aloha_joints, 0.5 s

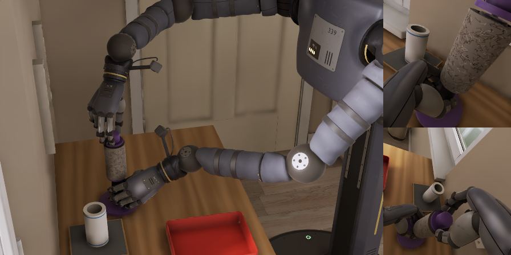R joints 80 34 -82 77 83 -53 -3, 659 -120 225, 1 0 -100, 72 69 0, 37, tips 16 21 124, 24 73 125, 7 73 126, -10 41 62, -22 40 56. L joints 41 -1 -68 57 -24 -39 143, 661 -122 54, 45 -70 -56, -84 -54 -1, 21, tips 15 -29 124, 22 -62 125, 3 -67 125, -12 -65 121, -28 -61 109. Torso joints 707. Base. Camera 1058 1142 1067, -37 -76 -53, -90 44 0
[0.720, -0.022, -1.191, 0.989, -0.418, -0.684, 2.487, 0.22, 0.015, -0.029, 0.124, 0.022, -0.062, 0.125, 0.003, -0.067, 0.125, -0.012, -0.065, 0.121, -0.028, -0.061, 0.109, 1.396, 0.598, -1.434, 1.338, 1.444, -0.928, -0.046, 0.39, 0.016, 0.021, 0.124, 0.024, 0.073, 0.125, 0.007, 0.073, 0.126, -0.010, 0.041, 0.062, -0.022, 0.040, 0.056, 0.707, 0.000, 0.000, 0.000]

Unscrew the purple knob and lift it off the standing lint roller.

[0.718, -0.027, -1.190, 0.965, -0.424, -0.669, 2.500, 0.07, 0.017, -0.068, 0.105, 0.020, -0.042, 0.116, 0.004, -0.052, 0.119, -0.012, -0.061, 0.120, -0.031, -0.063, 0.109, 1.426, 0.501, -1.508, 1.483, 0.852, -1.280, 1.192, 0.40, 0.016, 0.021, 0.124, 0.024, 0.074, 0.125, 0.006, 0.073, 0.126, -0.010, 0.040, 0.065, -0.021, 0.040, 0.059, 0.707, 0.000, 0.000, 0.000]
